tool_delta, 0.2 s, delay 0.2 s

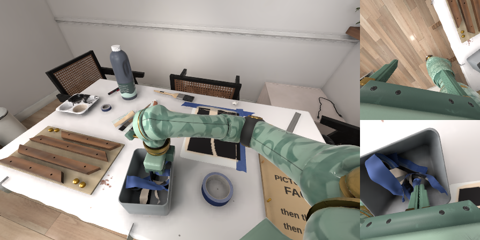R -61 446 236, 0 100 0, 15 0 99, 1. L -511 181 -49, 0 100 0, 88 0 48, 110. Base. Head -29 44. Camera 1272, 0 69 72, 100 0 0

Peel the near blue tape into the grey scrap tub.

R499501499500500500526 L500500500 B500500500
